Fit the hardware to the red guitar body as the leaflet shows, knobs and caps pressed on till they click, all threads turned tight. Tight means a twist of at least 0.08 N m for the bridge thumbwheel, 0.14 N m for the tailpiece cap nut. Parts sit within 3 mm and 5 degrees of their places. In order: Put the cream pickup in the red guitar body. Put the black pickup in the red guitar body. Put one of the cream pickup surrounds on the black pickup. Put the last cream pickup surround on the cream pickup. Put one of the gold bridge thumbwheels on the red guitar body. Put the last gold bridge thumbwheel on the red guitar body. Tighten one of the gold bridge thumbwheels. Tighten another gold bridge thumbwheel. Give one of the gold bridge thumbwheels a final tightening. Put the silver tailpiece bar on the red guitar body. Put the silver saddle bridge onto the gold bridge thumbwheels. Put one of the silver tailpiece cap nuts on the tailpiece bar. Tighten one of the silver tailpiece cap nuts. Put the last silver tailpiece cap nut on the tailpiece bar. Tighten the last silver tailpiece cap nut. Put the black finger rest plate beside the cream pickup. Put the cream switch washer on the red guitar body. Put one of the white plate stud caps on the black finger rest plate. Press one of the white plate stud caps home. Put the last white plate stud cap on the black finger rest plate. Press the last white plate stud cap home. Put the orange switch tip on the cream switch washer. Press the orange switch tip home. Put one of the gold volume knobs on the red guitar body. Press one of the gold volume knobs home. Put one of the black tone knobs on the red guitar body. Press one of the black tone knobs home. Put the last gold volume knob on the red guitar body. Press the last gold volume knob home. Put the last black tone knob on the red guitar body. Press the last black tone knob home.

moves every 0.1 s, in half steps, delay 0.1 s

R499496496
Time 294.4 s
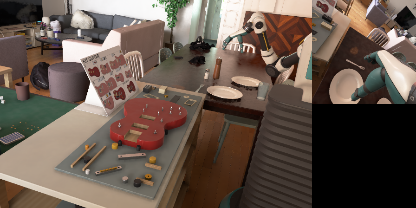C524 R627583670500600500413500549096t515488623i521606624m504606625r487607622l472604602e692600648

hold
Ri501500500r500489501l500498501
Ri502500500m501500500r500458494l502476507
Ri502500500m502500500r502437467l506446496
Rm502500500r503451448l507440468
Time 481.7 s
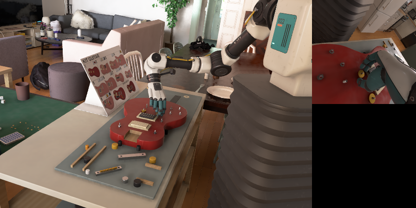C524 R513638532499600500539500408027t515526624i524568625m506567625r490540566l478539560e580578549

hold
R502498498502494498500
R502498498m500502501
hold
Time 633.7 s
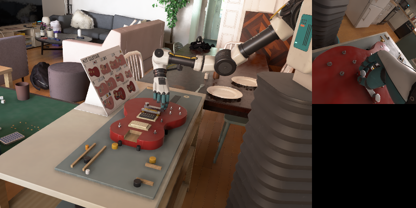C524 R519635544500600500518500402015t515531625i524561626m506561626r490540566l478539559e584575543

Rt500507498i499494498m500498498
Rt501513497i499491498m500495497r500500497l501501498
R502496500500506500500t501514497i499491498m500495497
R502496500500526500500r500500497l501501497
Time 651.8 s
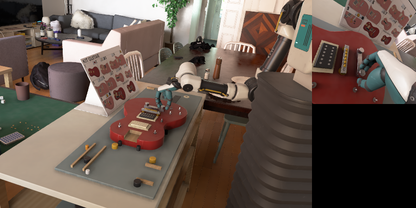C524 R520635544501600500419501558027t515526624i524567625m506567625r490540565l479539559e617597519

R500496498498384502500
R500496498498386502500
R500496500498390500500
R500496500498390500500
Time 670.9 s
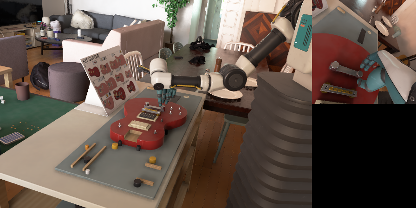C524 R518630544500600500547500588030t514525624i524569625m506570625r490540563l478539559e585582510

R502490500500520500500r500500502
R502492498500528500500r500500502
R502496498500526500500
R502496498500518500500
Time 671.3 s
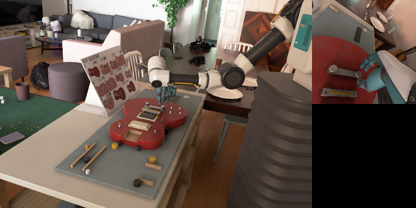C524 R518629544500600500559500581029t515525624i523569625m506569625r490540566l479539559e583580511

hold
R504496497500504500500
hold
R502496500
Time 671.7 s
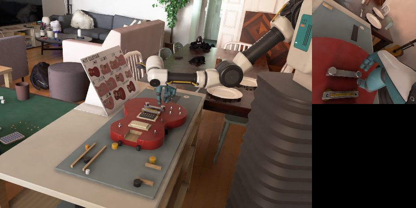C524 R518629544500600500564500577029t515525624i523569625m506569625r490540566l479539559e581579511

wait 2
R502496498
Rt500497501i500504502m500497498
Rt500486502i498516503m499485488
Rt501474501i495527501m499479472
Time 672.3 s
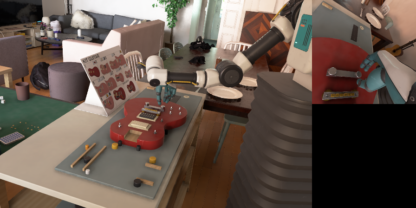C524 R518629544500600500564500577032t514523625i523572627m506566623r490540566l479539559e581579512

Rt501469498i494529497m500480458
Rt500477496i494519495m501490468
Rt500488497m501497483
Rm500499494
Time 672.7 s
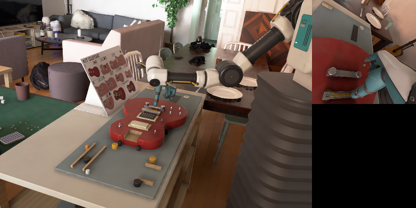C524 R518629544500600500564500577067t515490624i516602625m506543580r490540566l479539559e581578512

Rm500501495
Rm500501497
hold
R502496500500498500500t500512501i500494500
R505492509502490500500t500517500i500489500
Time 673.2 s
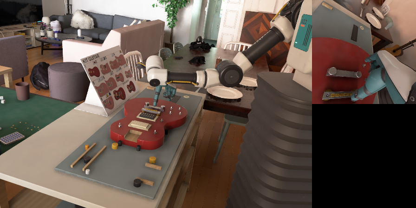C524 R518629544500600500564500577070t515488623i515601625m506544574r490540566l479539559e581578512

R509490523502480500500t500515497
R516490540500466502500t500511491i500489490
R522490557500452502500t500512484i500488482
R526494571500440500500t501509491i500492491
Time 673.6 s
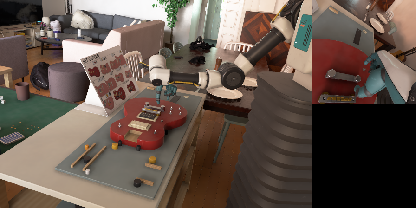C524 R519628548500600500553500585043t515507620i515587623m506544574r490540566l479539559e585582514

R527494581502432500500t500508498i501493497m500500498r500500499l500500499
R528496583502428500500t500501498i500499498m500500499r500500501l500500501
R528496585502428500500t500507497i501492496m500500499r500500499l500500499
R528496583500428500500t501515495i502486494m500500497r500500497l501500497
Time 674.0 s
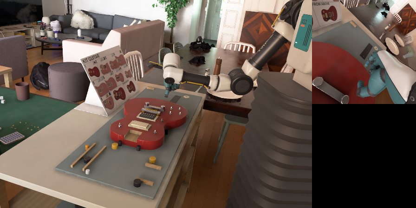C524 R524628564500600500512500599028t516517611i516576612m506544573r490540566l479539559e601590525

R528496583500428500500t501520494i503481493l501500497
R530496583500428500500t500493499i499509499m500500502r500500502l500500502
R530496585500428502500m500500502r500500502l500500502
R528496583500430502500m500500502r500500502l500500502
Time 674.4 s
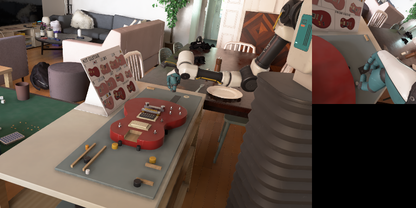C524 R530628581500600500463500593008t517531606i518563606m506544571r490540564l479539557e619591546

R528496583500430500500m500500501
R527500581500430500500i500501500
R525506579500432500500
R522524572498440500500
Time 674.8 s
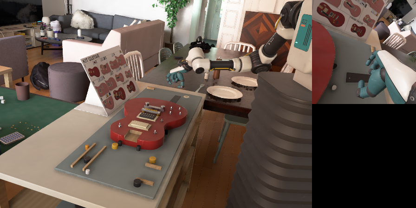C524 R536628597500600501424500564029t516517607i516578607m506544574r490540566l479539559e635574574

R518536560498452500500
R511540537500472502500
R504532516500488502500
R502518502
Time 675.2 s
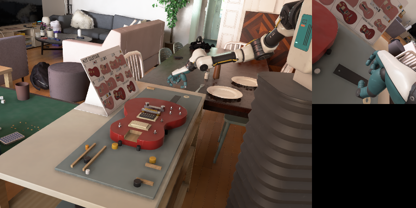C524 R539634609500600500406500535029t516517607i516578607m506544574r490540566l479539559e638563583

hold
R500498498
R500498498
hold
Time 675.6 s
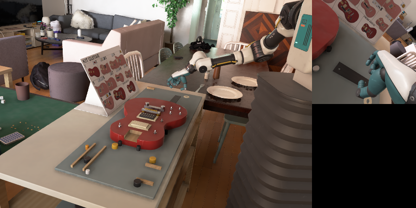C524 R540637609500600500406500534029t516517607i516578607m506544574r490540566l479539559e637565581

R500504498
R500518498
R500536500
R500554500
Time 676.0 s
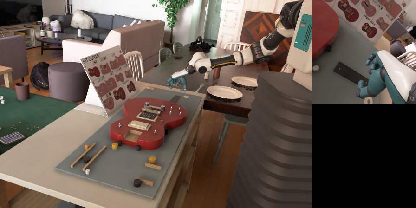C524 R539639610500600500406500534029t516517607i516578607m506544574r490540566l479539559e637567580

R500560498
R499556496
R499540496
R500524498502500500500
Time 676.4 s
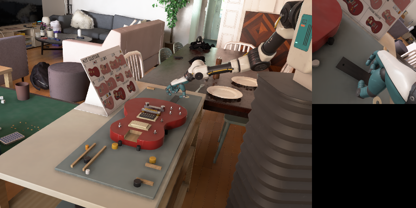C524 R539650610500600500406500534029t516517607i516578607m506544574r490540566l479539559e633575572

R502510498
hold
Rt499499500
hold
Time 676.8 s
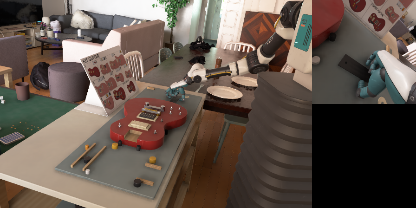C524 R539654610500600501406500534029t516517607i516578607m506544574r490540566l479539559e631577570

Rt500499500
Rt501504499i501495500
hold
Rt501504500
Rt500503500i500495500
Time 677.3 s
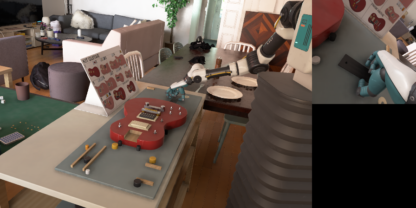C524 R539654610500600501406500534024t516520606i517575607m506544574r490540566l479539559e631577570

hold
Rt500502500i500495500
R500498498i500495500
Rt500499500i500498500
R502496500498500500500t500501499i501497499m500500498r500501498l500500499
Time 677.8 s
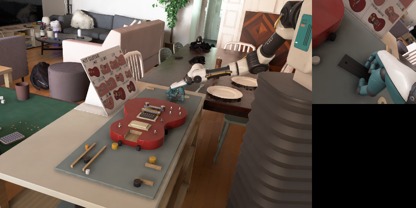C524 R539654610500600501406499534020t516522607i517570608m506544574r490540566l479539559e631577570

R502484500488500504500t500502499m500500497r500500497l500500498
R502468502481500507500t500504499i500495499m500500497r500500497l500500497
R498440498477500509500t500505499i500495499m500500497r500500497
R496422488481498507500i501493498m500500497l501501498
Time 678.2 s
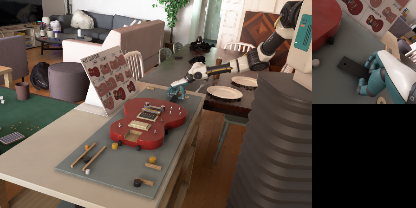C524 R539651610497600492406500534020t517522607i517570608m506544571r490540563l478539557e632574573

R487412461488498504500t500506498m500500497r500501498l501501498
R479418434494498501500t500507498i501492497m500500497r500501498
R469440407t500508497i501491497r500501498l500501498
R463466394
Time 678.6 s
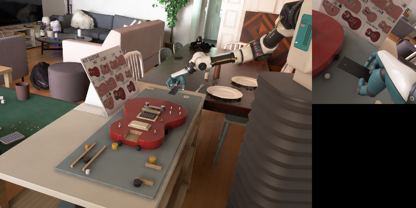C524 R536635601494599485406500533020t517522607i517570608m506544567r490541560l479540555e637564582

R460486384500498500500t501509497i502490496m500501498r499501498l500501498
R458494385500496500500
R460498386t501510496i502489495m500501498r500501498l500501498
R460498384
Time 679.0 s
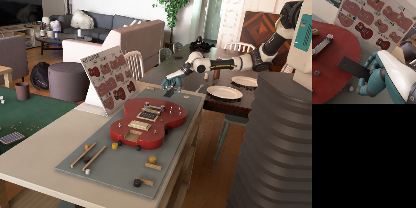C524 R528633580494599485405500532020t517522607i517570608m506545565r490542558l479541552e635575573

R460498384500498500500
R458498385500496500500
R458498387
R460498388m500500499r499501499
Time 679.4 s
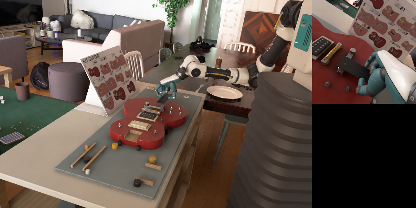C524 R520633557495599484405500530021t518522607i517570608m506545564r490542557l478542551e627589553

R465498396500498500500
R469498407
R476498431500498500500
R485496454
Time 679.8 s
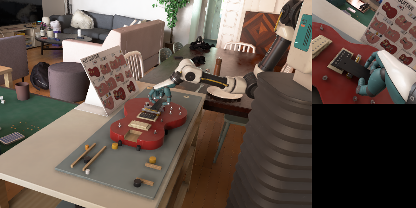C524 R513633538495599484404500529021t518522607i517570608m506545563r490543556l478542551e618595532

R495496478
R499498492
hold
hold
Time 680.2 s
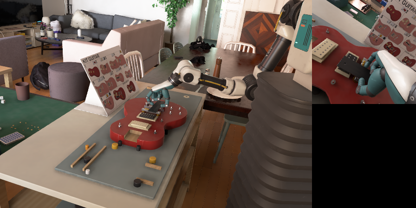C524 R511633534495599484404500529021t518522607i517570608m506545563r490543556l478542551e616596526

Rt499510497
B500505500
B499516499
B499530498
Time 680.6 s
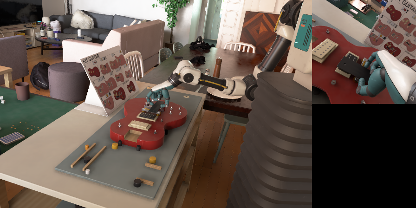C524 R511633533495599484404500529021t517522607i517570608m506545563r490543556l478542551e616596525

B499542497
R502492488 B499550497
B498552497
B498546498
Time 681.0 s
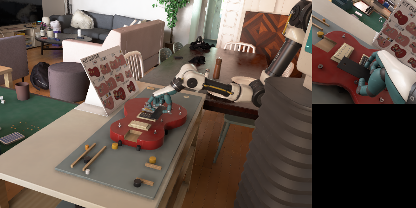C524 R513633514495599484405500530021t517522607i517570608m506545563r490543556l478542551e618596508

B499536498
B500522499
hold
hold
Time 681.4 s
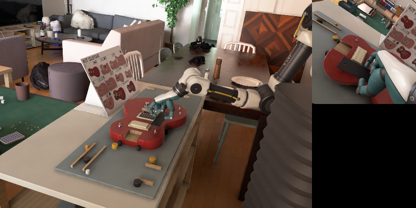C524 R515632501495599485405500530021t517522607i517570608m506545563r490543556l478542551e619596493

hold
hold
hold
hold
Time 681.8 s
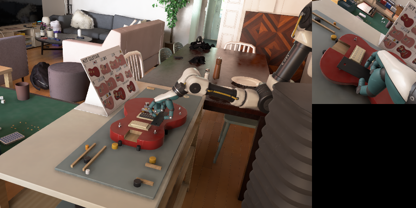C524 R515633503495599484405500530021t517522607i517570608m506545563r490543556l478542551e619596493

hold
hold
hold
R500504500
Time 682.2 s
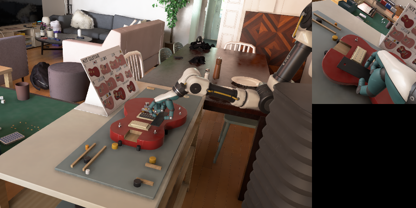C524 R515633502495599484405500530021t517522607i517570608m506545563r490543556l478542551e619596493

R500510498
R500516498
R500514498
R502510498
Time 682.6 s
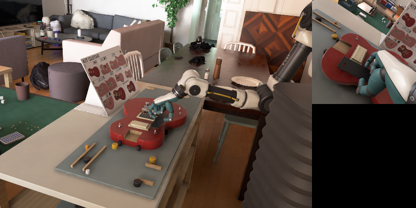C524 R514635503495599484405500530021t517522607i517570608m506545563r490543556l478542551e619596493

hold
R502498500
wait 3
R499498496
R499498492500502498500
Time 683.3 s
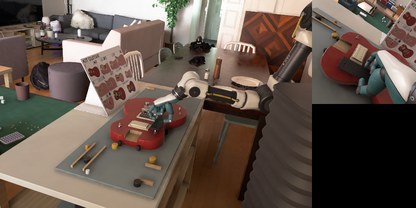C524 R514637503495599484405500530021t517522607i517570608m506545563r490543556l478542551e619596493

R499502492
R499504496
R502508498
R502508500
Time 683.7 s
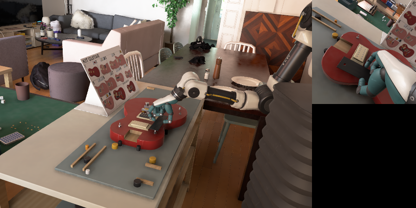C524 R514637502496599484405501531021t517522607i517570608m506545563r490543556l478542551e619596492

R502510498
R502508498
R502504498
hold
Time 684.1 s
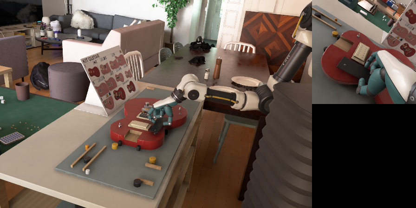C524 R514640502496599484405501531021t516522607i517570608m506545563r490543556l478542551e619596491

hold
hold
R499502496510500499500t500505498i501494498
R499506494520498495500t501500500i500499500
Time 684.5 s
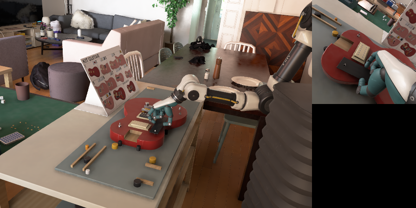C524 R514640502496599484405501531021t516522607i517570608m506545563r490543556l478542551e619596491

R499504492525498492500t500498500i500502500
R501500494522498495500t499495500i500505500
R501496496514500496500t499495500i499507500m500499503r500499502l500499501
R502494498m500499507r500498505l501498505
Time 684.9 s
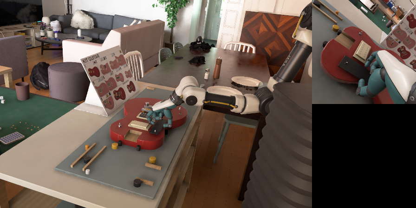C524 R514641502500600499405500530026t516519607i517573608m506545563r490543556l478542551e617596486

R500488500t500499499i499502499m500498507r500499504l500499503
R500482500m500500506r501497504l501498503
R502468502m500500504r501498504l501498503
R505454507500504502500m500500503
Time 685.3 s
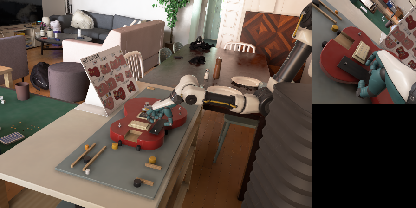C524 R514639502500600500405500530028t516517607i516577607m506543572r490540562l479539556e616596485

R514444528500512502500m500500502
R526444555500520500500r499500502l500500501
R540458581500528498500l500500501
R546476597500534498500r500501501
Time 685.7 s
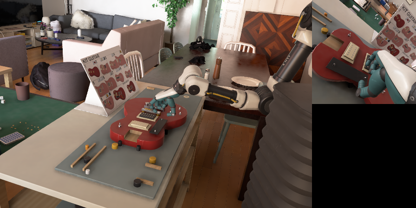C524 R517629510500600500408500539028t516517607i516577607m506543574r490539565l479538558e618596489

R549490602500538500500r500501501l500501501
R549494604502538500500
R549496604502538500500
R549496604500538500500
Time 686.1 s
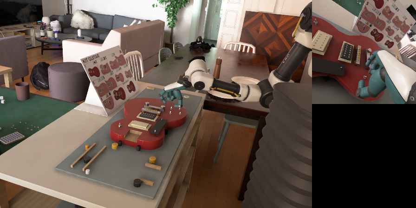C524 R527628530500600500421500561028t516517607i516577607m506543574r490540566l479539559e625594505

R549496604500538500500
R549496606500538500500
R547498605502538500500
R549498604502538500500
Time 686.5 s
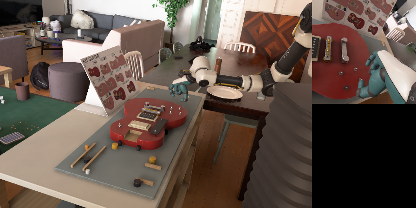C524 R537628551499600499439500579028t516517607i516577607m506543574r490540566l479539559e632588523

R549498604500538500500
R549496606500538500500
R547496605500538498500
R547496605502538498500
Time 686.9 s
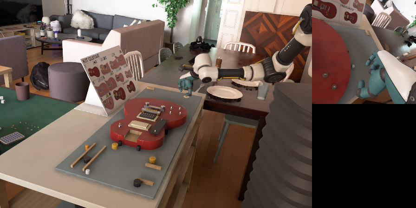C524 R547628572499600499462500593028t516517607i516577607m506543574r490540566l479539559e638577538

R547496603502538500500
R549496602502538500500
R546496597500536500500
R540496583500530500500
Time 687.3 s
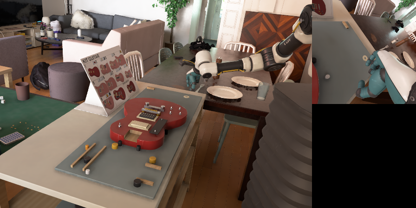C524 R557628593500600500487500599028t516517607i516577607m506543574r490540566l479539559e639567547

R529494563502522500500
R520494542502516498500
R509496519
hold
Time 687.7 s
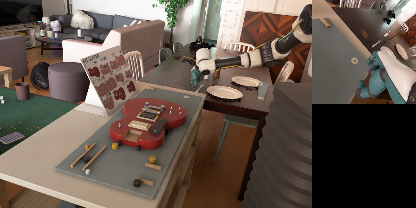C524 R562628605500600500502500600028t516517607i516577607m506543574r490540566l479539559e637562550

R502496498
R502496498
hold
B503499498
